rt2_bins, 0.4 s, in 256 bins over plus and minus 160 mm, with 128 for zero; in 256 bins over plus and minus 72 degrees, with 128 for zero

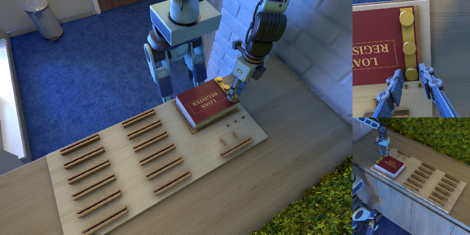R 458 -18 113, 1 0 -100, -18 98 0, 33. Base. Camera 716 -445 687, -41 26 -87, 49 87 3

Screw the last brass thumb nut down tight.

0 128 128 128 127 128 213 192 128 128 128
